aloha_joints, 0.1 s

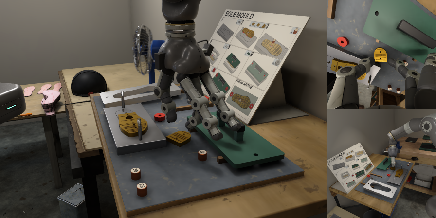R joints -18 32 -12 87 -13 73 13, 652 92 71, 0 0 -100, 87 -50 0, 35, tips 0 -30 176, 30 122 159, 0 28 178, -30 124 157. Torso joints 688. Base. Camera 821 -501 332, -31 88 -36, 95 32 -3
[-0.306, 0.561, -0.213, 1.522, -0.225, 1.266, 0.232, 0.23, 0.000, -0.030, 0.176, 0.030, 0.122, 0.159, 0.000, 0.028, 0.178, -0.030, 0.124, 0.157, 0.688, 0.000, 0.000, 0.000]

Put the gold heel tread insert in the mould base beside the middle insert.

[-0.307, 0.566, -0.211, 1.525, -0.220, 1.254, 0.235, 0.23, 0.000, -0.031, 0.176, 0.030, 0.126, 0.155, 0.000, 0.028, 0.178, -0.030, 0.125, 0.157, 0.688, 0.000, 0.000, 0.000]
